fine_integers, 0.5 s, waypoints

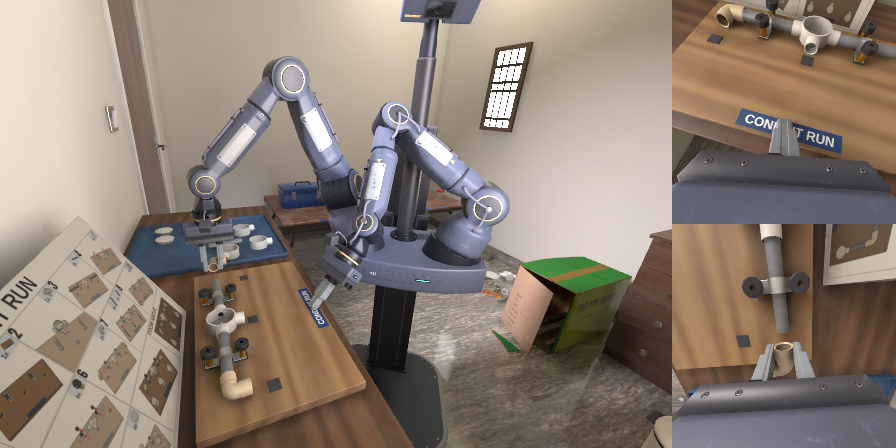R 320 -489 77, 0 0 -100, 60 -80 0, 25. L 351 -202 35, 50 -46 -73, -67 -74 1, 0. Base. Camera 938 -38 478, -91 -19 -36, -22 98 4
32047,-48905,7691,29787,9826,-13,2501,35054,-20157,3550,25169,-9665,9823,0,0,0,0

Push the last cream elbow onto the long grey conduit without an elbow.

32103,-48926,6130,29814,9775,3,0,34654,-19490,1833,25566,-9876,9319,41,-3,-2,-5
